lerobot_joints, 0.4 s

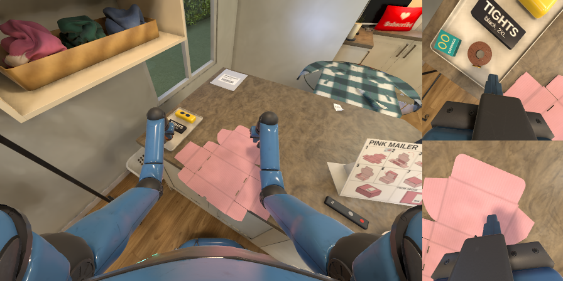R joints 4 28 88 0 -99 0, 645 -253 990, 27 -1 -96, -5 -100 -1, 0. L joints 3 32 81 2 -97 -6, 672 237 992, 28 -1 -96, -5 -100 0, 0. Torso joints 743. Base. Head 0 52. Camera 108 -5 1663, 62 0 -78, 0 -100 0
{"right_j1.pos": 3.6, "right_j2.pos": 27.6, "right_j3.pos": 87.9, "right_j4.pos": 0.3, "right_j5.pos": -99.4, "right_j6.pos": -0.5, "right_grip.pos": 0, "left_j1.pos": 3.0, "left_j2.pos": 31.7, "left_j3.pos": 81.0, "left_j4.pos": 1.7, "left_j5.pos": -96.7, "left_j6.pos": -5.6, "left_grip.pos": 0, "t1.pos": 743.2, "forward.pos": 0.0, "left.pos": 0.0, "turn_left.pos": 0.0, "pan.pos": 0.1, "tilt.pos": 51.6}

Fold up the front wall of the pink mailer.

{"right_j1.pos": 3.6, "right_j2.pos": 27.7, "right_j3.pos": 87.7, "right_j4.pos": 0.3, "right_j5.pos": -99.4, "right_j6.pos": -0.5, "right_grip.pos": 0, "left_j1.pos": 3.0, "left_j2.pos": 31.8, "left_j3.pos": 80.8, "left_j4.pos": 1.7, "left_j5.pos": -96.6, "left_j6.pos": -5.6, "left_grip.pos": 0, "t1.pos": 743.2, "forward.pos": -16.3, "left.pos": 72.5, "turn_left.pos": -9.7, "pan.pos": 0.0, "tilt.pos": 51.5}
